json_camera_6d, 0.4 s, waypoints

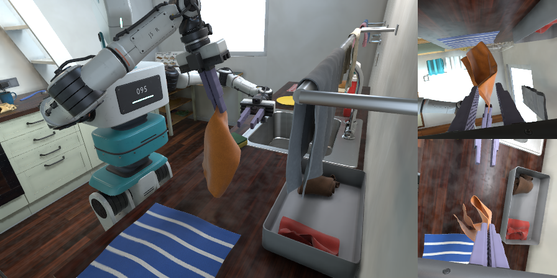R 31 -85 663, 34 85 41, 81 -4 -58, 3. L 131 -53 851, -43 51 -75, 90 15 -42, 35. Base. Camera 1444, -6 -90 -44
{"right": {"position": [0.031, -0.085, 0.663], "rotation": [0.478, -0.528, 0.702, 0.810, -0.043, -0.584], "gripper": 0.003}, "left": {"position": [0.131, -0.053, 0.851], "rotation": [0.102, 0.849, 0.518, 0.897, 0.146, -0.417], "gripper": 0.035}, "base": [0.000, 0.000, 0.000]}

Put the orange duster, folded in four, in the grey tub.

{"right": {"position": [0.030, -0.085, 0.663], "rotation": [0.479, -0.528, 0.701, 0.810, -0.042, -0.585], "gripper": 0.000}, "left": {"position": [0.098, -0.060, 0.835], "rotation": [0.095, 0.844, 0.528, 0.934, 0.108, -0.340], "gripper": 0.035}, "base": [0.000, 0.000, 0.000]}
